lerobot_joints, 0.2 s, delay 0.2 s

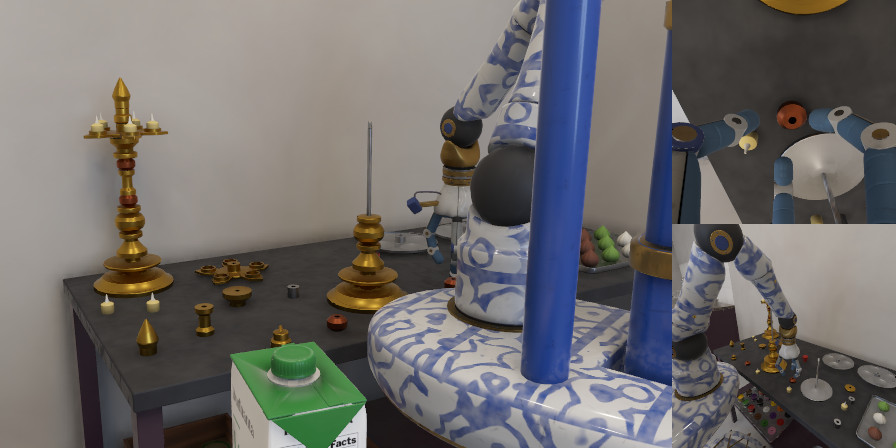R joints 94 31 53 128 -44 38 50, 298 -274 63, 3 -4 -100, 50 -86 5, 49, tips 0 -32 146, 29 16 146, -28 16 147. Torso joints 449. Base. Camera -339 850 443, 62 -75 -24, -77 -64 0
{"j1.pos": 94.4, "j2.pos": 31.1, "j3.pos": 53.3, "j4.pos": 128.2, "j5.pos": -43.9, "j6.pos": 37.6, "j7.pos": 50.4, "grip.pos": 34, "thumb_x.pos": 0.0, "thumb_y.pos": -32.0, "thumb_z.pos": 146.5, "index_x.pos": 28.6, "index_y.pos": 16.0, "index_z.pos": 146.4, "middle_x.pos": -28.3, "middle_y.pos": 15.9, "middle_z.pos": 146.7, "t1.pos": 448.9, "forward.pos": 0.0, "left.pos": 0.0, "turn_left.pos": 0.0}

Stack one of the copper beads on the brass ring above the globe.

{"j1.pos": 87.8, "j2.pos": 35.9, "j3.pos": 45.5, "j4.pos": 129.1, "j5.pos": -52.7, "j6.pos": 32.4, "j7.pos": 58.1, "grip.pos": 31, "thumb_x.pos": 0.0, "thumb_y.pos": -28.0, "thumb_z.pos": 146.4, "index_x.pos": 25.6, "index_y.pos": 15.0, "index_z.pos": 146.4, "middle_x.pos": -24.3, "middle_y.pos": 13.9, "middle_z.pos": 146.7, "t1.pos": 448.3, "forward.pos": -0.1, "left.pos": 0.0, "turn_left.pos": 0.0}
